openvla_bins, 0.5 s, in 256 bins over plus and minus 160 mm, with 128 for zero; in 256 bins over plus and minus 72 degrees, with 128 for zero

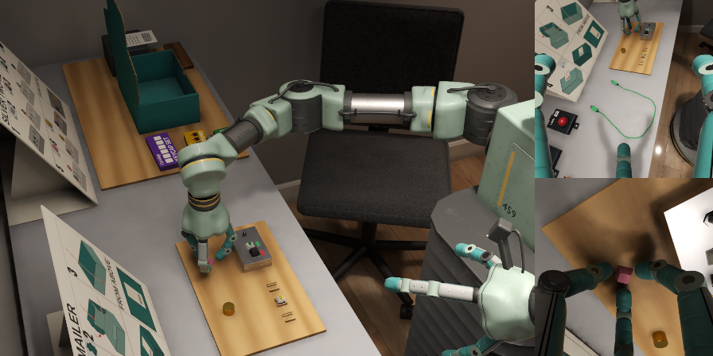R -118 160 1411, 0 77 63, 81 37 -45, 29, tips 0 -23 147, 19 11 146, -19 11 146. L 222 155 915, -60 7 79, 55 -69 48, 142, tips 0 82 147, 71 -41 147, -71 -41 147. Base. Camera 1040, 0 -78 -63

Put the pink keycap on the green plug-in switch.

128 128 128 128 128 128 35 128 132 128 125 126 128 131 126 128 128 128 128 128 128 128 255 128 128 128 128 128 128 128 128 128 128 128 128
